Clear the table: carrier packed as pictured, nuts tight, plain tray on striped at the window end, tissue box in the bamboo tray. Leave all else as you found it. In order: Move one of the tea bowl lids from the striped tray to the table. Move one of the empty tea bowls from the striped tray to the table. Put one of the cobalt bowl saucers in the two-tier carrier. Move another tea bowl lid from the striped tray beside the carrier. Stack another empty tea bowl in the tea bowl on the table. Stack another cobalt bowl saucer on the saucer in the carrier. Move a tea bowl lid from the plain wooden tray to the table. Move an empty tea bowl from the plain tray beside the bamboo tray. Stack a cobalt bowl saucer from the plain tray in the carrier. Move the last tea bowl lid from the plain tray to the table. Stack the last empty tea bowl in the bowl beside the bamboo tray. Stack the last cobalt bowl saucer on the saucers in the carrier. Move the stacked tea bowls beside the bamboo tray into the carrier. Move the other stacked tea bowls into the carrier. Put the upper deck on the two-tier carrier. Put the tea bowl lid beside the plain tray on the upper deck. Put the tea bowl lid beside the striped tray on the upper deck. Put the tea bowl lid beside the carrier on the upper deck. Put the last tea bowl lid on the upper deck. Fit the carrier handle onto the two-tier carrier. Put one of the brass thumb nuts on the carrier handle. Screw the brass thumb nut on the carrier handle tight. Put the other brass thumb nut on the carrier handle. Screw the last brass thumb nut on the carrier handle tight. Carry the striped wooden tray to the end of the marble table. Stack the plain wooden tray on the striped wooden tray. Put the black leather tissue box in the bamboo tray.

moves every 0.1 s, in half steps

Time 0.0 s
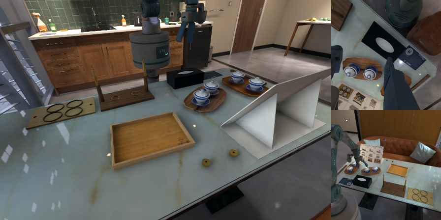C534 R535542495500600500571500570090e499412555

R499498503500500500460
R506504494502500499460
R514516481501500497460
R531534458504500495474
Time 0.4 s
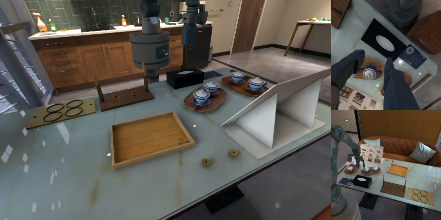C534 R538545492501600501571499570050e501414553

R548552434506500494500
R558564420507500492500
R562568418509500491500
R562566418508500489500
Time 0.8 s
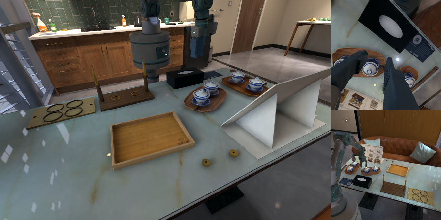C534 R550559475506599508571490570045e509431536

R564566417506500490500
R561566416506500490500
R562566418506500490500
R552554432504500491500
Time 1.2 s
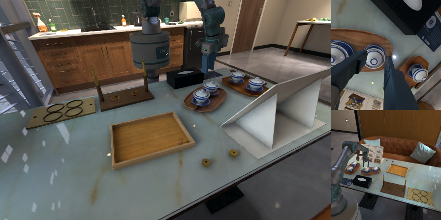C534 R563574457512598514570481569045e515457521

R536538453502500495500
R520518475500500496500
hold
hold
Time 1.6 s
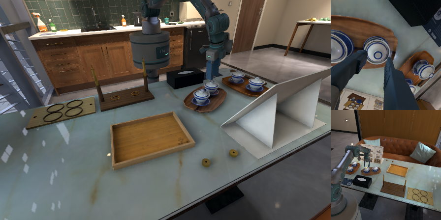C534 R567578452514598515569479569045e517470517

hold
hold
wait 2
R500494504
hold
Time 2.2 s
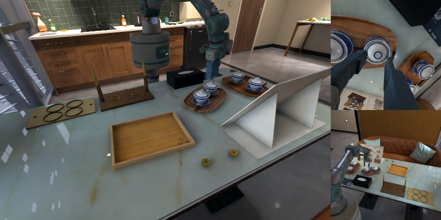C534 R567578452515598515569479569045e517470517

hold
R499496503
hold
R499500503
R499516503
R497532504
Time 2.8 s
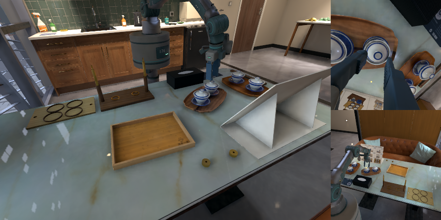C534 R567580452515598515569479569045e517471517

R496542502
R496538500
R496528500
R498514501
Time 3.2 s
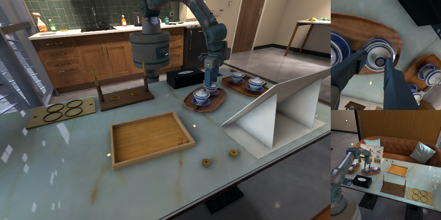C534 R566588451515598515569479569045e518477515

R499504503
hold
R499498503500500500460
R499498503500500500460
